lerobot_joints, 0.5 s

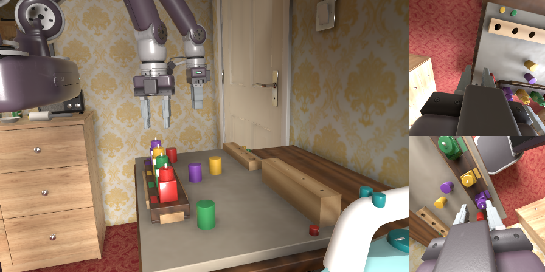R joints -47 26 39 86 0 30 157, 322 93 163, -1 -2 -100, -94 33 1, 42. L joints 14 34 28 83 0 35 -15, 477 296 180, 0 0 -100, -1 -100 0, 27. Torso joints 808. Base. Camera 262 -658 291, 23 95 -22, 97 -25 -4
{"right_j1.pos": -47.2, "right_j2.pos": 26.0, "right_j3.pos": 39.5, "right_j4.pos": 86.1, "right_j5.pos": -0.3, "right_j6.pos": 29.6, "right_j7.pos": 156.6, "right_grip.pos": 45, "left_j1.pos": 14.3, "left_j2.pos": 34.0, "left_j3.pos": 28.3, "left_j4.pos": 82.7, "left_j5.pos": -0.1, "left_j6.pos": 35.0, "left_j7.pos": -14.7, "left_grip.pos": 29, "t1.pos": 808.1, "forward.pos": 0.0, "left.pos": 0.0, "turn_left.pos": 0.0}

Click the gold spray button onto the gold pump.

{"right_j1.pos": -31.2, "right_j2.pos": 14.5, "right_j3.pos": 42.9, "right_j4.pos": 99.0, "right_j5.pos": -3.5, "right_j6.pos": 24.5, "right_j7.pos": 112.3, "right_grip.pos": 45, "left_j1.pos": 7.8, "left_j2.pos": 61.4, "left_j3.pos": 18.0, "left_j4.pos": 55.5, "left_j5.pos": 0.1, "left_j6.pos": 44.4, "left_j7.pos": -8.5, "left_grip.pos": 29, "t1.pos": 808.1, "forward.pos": 0.0, "left.pos": 0.0, "turn_left.pos": 0.0}
